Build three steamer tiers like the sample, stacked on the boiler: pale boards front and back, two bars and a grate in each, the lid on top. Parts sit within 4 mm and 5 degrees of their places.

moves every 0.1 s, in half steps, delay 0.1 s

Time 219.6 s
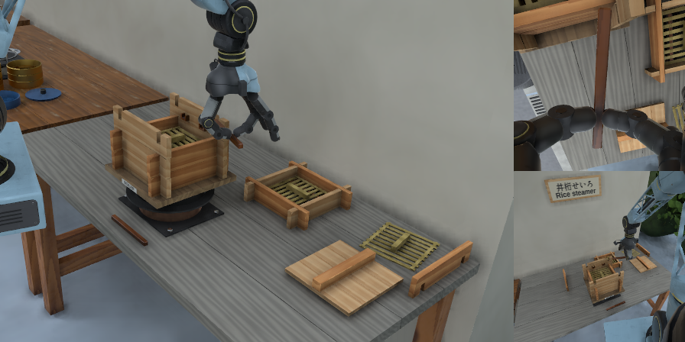C528 R489638562505600500593495537004t500485658i530603673m500513660r470595676e414498510

R427468544499572502500
R427486544499570502500
R429498545499568502500
R430502543499568502500
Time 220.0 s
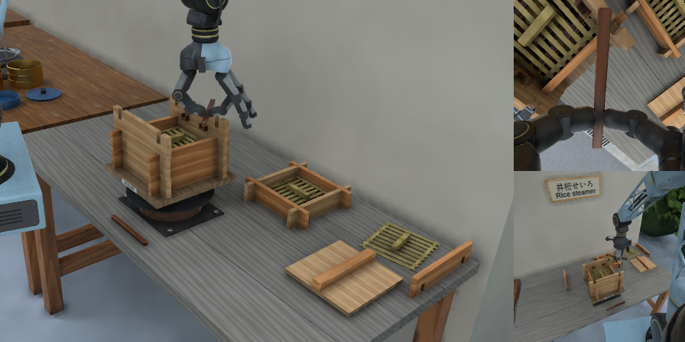C528 R474632571505600498599495487004t500485658i530603673m500513660r470595676e400494514

R430500543499568502500
R428506542502568501500
R430514541502568501500
R446522532499554502500
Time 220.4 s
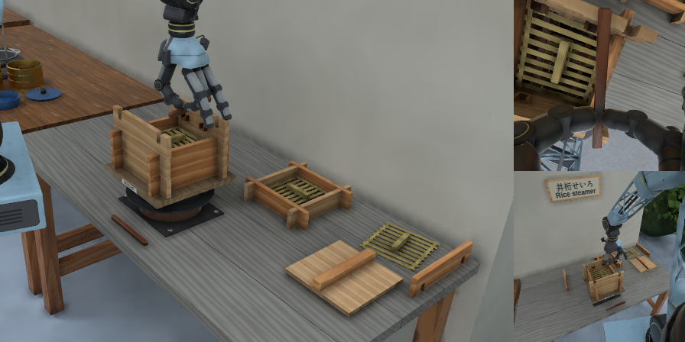C528 R461632579503600496585495447004t500485658i530603673m500513660r470595676e394493517

R467526520499534502500
R487520508
R495508502502504501500
hold
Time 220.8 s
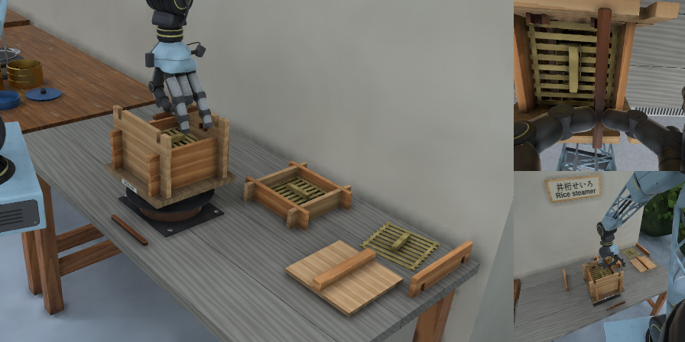C528 R453637583502600495567495426004t500485658i530603673m500513660r470595676e394493520

hold
R499508502498500499500
R497514503e513506505
R497518503498500499500e517506506
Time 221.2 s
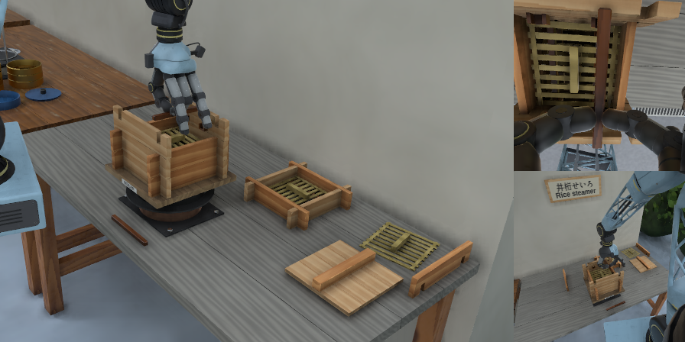C528 R453638584502600495567495426004t500485658i530603673m500513660r470595676e395494520

R501520498e515506505
R499526497e518506510
R501534498
R500534500
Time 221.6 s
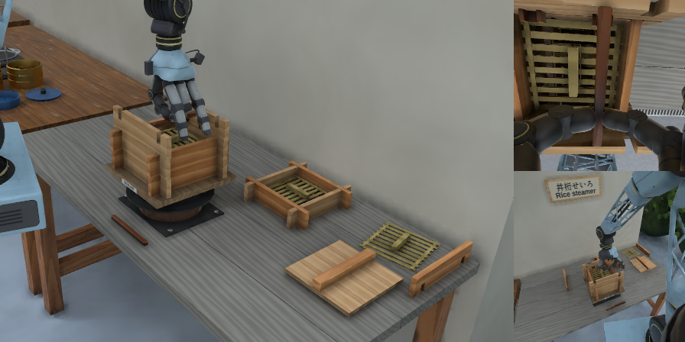C528 R453642584502600494567494426004t500485658i530603673m500513660r470595676e398495522

R500530500
R500524500
R500520500
R500516500
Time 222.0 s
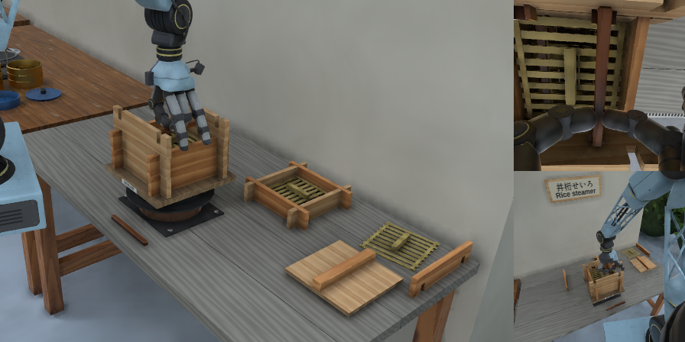C528 R453649584502600494567494426004t500485658i530603673m500513660r470595676e402496524

R500512500
hold
hold
hold
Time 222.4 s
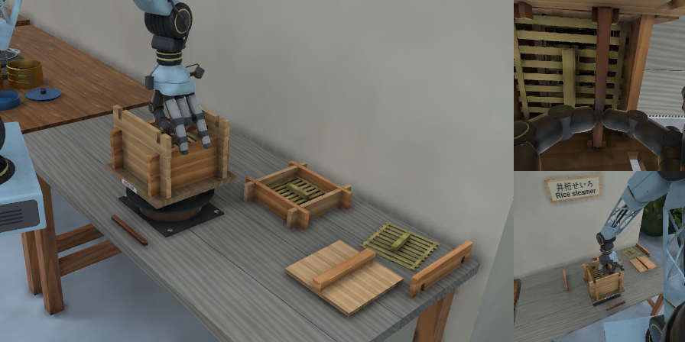C528 R453651584502600494567494426004t500485658i530603673m500513660r470595676e404497526

R500502500498502499500t500502499m500497499
Rt500500499m500499500
R500500500500500500500t500499500m500501500
hold
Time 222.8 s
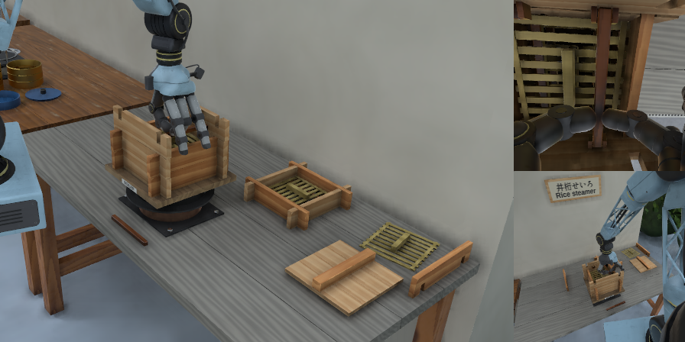C528 R453651584502600493567493426004t500485658i530603673m500513660r470595676e404497526

Rt500498500m500502500
Rt500496500i500508495m500504500r500511494
Rt500493500i500514490m500507500r500517491
Rt500492500i500514490m500508500r500517490
